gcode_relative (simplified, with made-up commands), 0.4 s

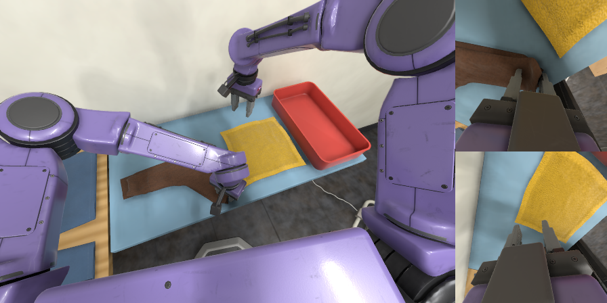R 560 -140 922, 0 0 -100, -67 -74 0, 44. L 319 -41 794, 5 6 -100, -66 -75 -7, 39. Base. Head -10 58. Camera 117 -12 1381, 52 -9 -85, -17 -99 0

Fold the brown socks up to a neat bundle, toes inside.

T2 G91 G1 X4.5 Y5.1 Z0.1 A-0.3 B-0.1 C0.0 S19.6
